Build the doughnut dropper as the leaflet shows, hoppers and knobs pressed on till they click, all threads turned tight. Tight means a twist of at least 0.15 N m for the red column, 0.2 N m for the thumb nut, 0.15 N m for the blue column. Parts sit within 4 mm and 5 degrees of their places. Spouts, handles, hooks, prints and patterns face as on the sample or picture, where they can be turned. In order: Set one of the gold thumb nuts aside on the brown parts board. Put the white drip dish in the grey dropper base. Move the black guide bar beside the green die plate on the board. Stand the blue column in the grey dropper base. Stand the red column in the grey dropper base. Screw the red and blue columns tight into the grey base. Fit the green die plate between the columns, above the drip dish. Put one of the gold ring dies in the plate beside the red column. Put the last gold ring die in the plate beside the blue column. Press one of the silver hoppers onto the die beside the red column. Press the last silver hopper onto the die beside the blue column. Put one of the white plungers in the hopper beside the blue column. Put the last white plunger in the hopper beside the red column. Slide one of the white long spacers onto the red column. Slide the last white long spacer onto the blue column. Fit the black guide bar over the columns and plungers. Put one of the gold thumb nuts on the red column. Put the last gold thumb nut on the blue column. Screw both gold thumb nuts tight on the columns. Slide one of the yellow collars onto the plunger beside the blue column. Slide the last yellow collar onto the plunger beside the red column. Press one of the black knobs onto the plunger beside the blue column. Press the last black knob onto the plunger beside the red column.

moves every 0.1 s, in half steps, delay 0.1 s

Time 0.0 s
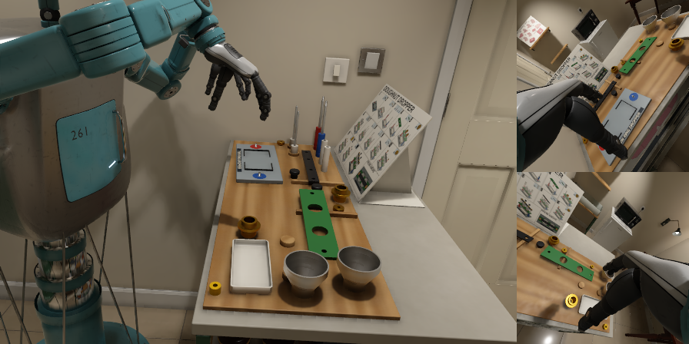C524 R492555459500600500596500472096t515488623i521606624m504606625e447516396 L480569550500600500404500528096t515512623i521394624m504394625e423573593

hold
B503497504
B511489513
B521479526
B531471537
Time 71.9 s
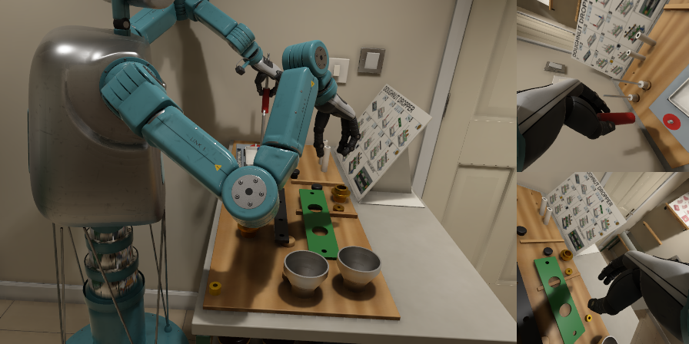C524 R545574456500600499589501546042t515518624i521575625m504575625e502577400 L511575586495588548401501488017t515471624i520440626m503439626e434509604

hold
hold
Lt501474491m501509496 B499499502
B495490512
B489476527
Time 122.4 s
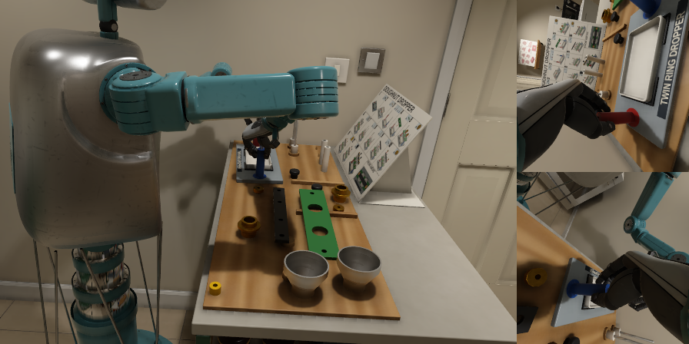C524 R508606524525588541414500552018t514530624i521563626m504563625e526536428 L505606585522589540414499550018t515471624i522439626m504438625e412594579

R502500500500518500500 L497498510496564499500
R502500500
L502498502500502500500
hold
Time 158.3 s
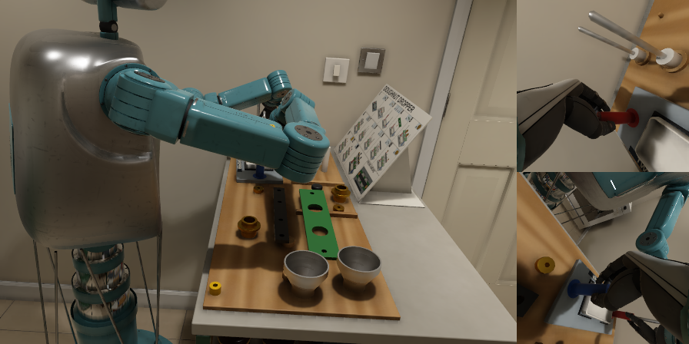C524 R508606524520588544408501539018t515529624i521562625m504563625e525565425 L506606587457589512475501403018t516471624i521438626m504438625e451583549

R495500503502580500500e501496478 L499500496500534502500
R495500505500578500500 L498500498500534500500e470522530
R495502507500580500500 L498500498500534500500
R497502510502590500500 L498500498500534500500
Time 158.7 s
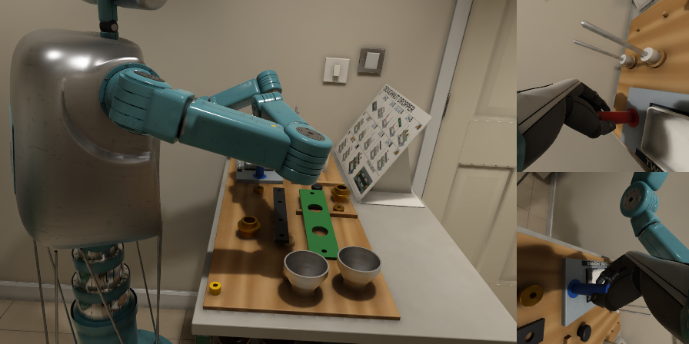C524 R507606524541588525445501584018t515529624i521562625m504563625e524566425 L506606586461589523451501413018t516471624i521438626m504438625e445588555

R499500510502600498500 L498500498498532500500
R501500510502606498500 L498500498500532500500
R503500510502608498500 L496500497500534500500
R505498511502610498500 L496500497500536502500
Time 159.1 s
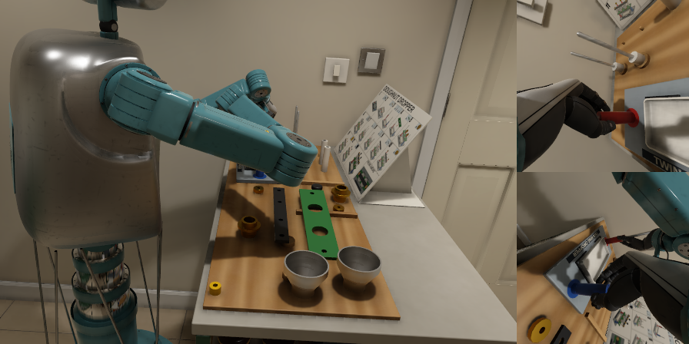C524 R507606525548588496508500600018t515529624i521562625m504563625e520573437 L506606586467589531434501425018t516471624i521438626m504438625e440591558

R507498509500604498500 L498500498500534502500t499485496
R505500507500590500500e465470592 L498500500500528500500
R505500505500576500500e493404578 L498500500500524500500
R506498503500564498500e497388564 L498498500500520500500
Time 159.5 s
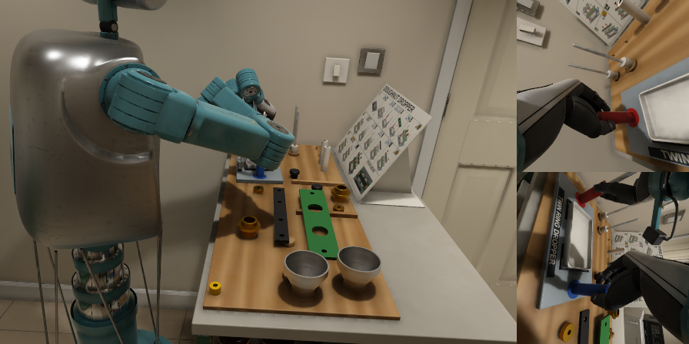C524 R507607526533588465571500570018t515529624i521562625m504562625e510575460 L506606586474589538418501443018t516471625i521438626m504438625e435595561

R504498501500538498500e493432535 L498498500
R502498498500514500500
L498500500500500500500
hold
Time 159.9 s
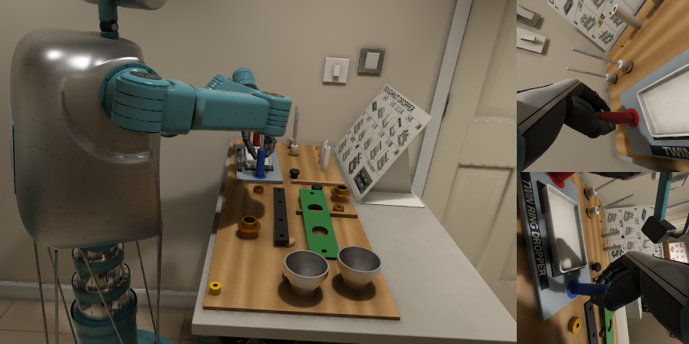C524 R508606526525587458586500551018t516529624i521562625m504562625e510559469 L506606586477589539414501449018t516471625i521438626m504438625e432596562

hold
R500498498500498500500t501510498i500492498m500497500 Lt500489497i500509497m500504498
R500498498500496500500t500503500i500498500m500499500 L500500502500498502500t500497499i500503499m500501499
R500498498500490500500t500499500i500501500m500501500 L500500502500490502500t500501500i500499500m500499500
R498500498500478500500t500499500i499501500e516480486 L500500500500482500500t500501500i499499500m500498500
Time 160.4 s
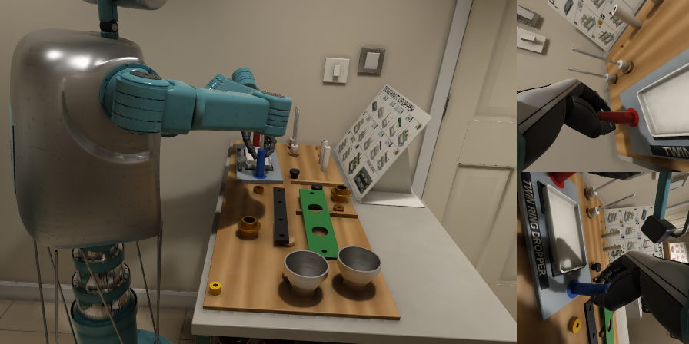C524 R508606526525587458586500552019t516529624i522563626m504563625e510559469 L506606586477589539414500449019t516471625i522438626m504438625e432596563

R497500495500450500500t499498499i499502499m500502499e533464464 L502500502500468500500t500502500i499498500m500498500
R495500493500422500500t499498500i500502500m500503500 L504500503500454500500t500502500i500498500m500498500
R495500491500408502500t499495500i500507500m500507500 L504498503502448500500t500506500i500492499m500494500
R495502491500404502500t499495500 L504500503502448500500t500507500i500492499m500493500
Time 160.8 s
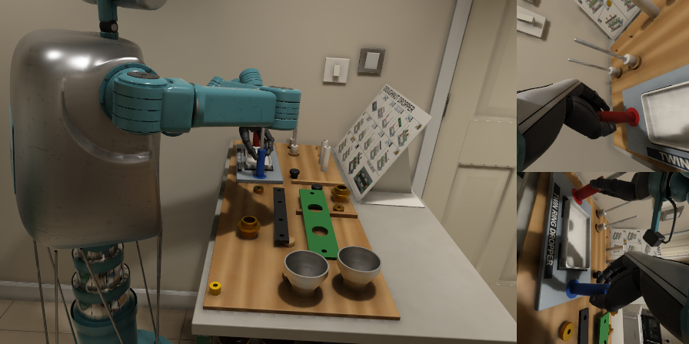C524 R508606525541587472556500583025t516526624i521565625m504565625e519553457 L506606586467589531432500427024t516474625i521435626m504435625e440592558

R495500491500404500500t500497500 L503500505500448500500t500504500i500494500
R495500491500404500500t500499500m500502500 L503500505500448500500t500501500i500498500
R497500490500404502500 L503498505500448500500i500501500e543458469
R499500490500406502500 L501500506500450498500e546458462
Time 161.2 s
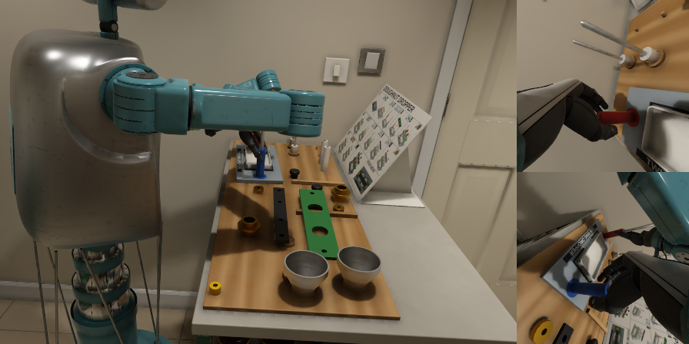C524 R507607524549587504490501599034t515522624i521571625m504571625e526549435 L506606587457589516465500406036t516479625i521428626m504429625e450583552

R501500492500414502500 L501500504500450500500
R503498494502426502500 L499500504502454500500t499499500
R504496499502454502500e500452486 L499500504502470500500
R504496503502482500500
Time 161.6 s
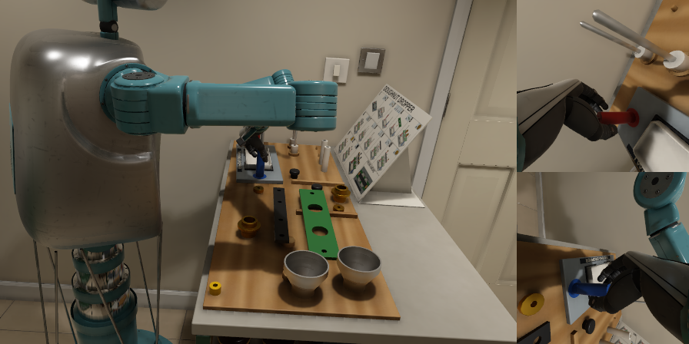C524 R508606524538588530437501578034t515522624i521571625m504571625e527539427 L506606587455589501499501400034t515478625i521429625m504429625e457572547

hold
R498500500
hold
hold
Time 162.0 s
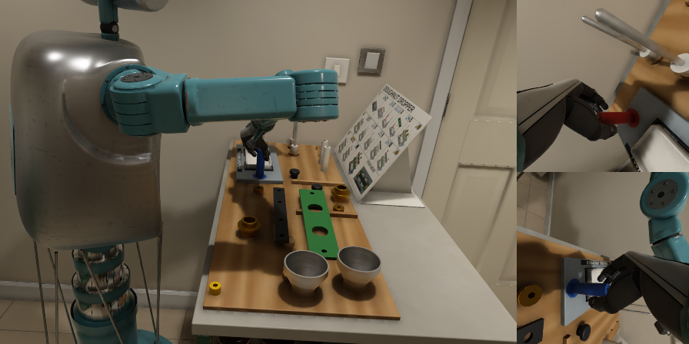C524 R507606524537587532434500575034t515522624i521571625m504571625e527539427 L506606587455589500502501400034t515478625i521429625m504429625e457572547

hold
Rt500505500i500495500m500496500
hold
Rt500505500i500494500m500496500
Rt500504500i500494500m500496500
